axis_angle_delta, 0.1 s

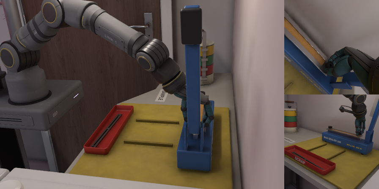R 657 -134 115, -1 0 -100, 100 6 -1, 21, tips 12 23 105, 18 56 105, 3 56 105. Base. Camera 716 -825 491, -26 89 -39, 97 25 -7

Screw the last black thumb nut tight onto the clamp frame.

position: 0.0 -0.2 -0.1; rotation: -0.01 -0.01 -1.00 35.6; gripper: 0.5; thumb: 0.3 1.5 -0.5; index: 0.0 -0.9 -0.3; middle: 0.0 -0.5 -0.2
base: 0.0 0.0 0.0
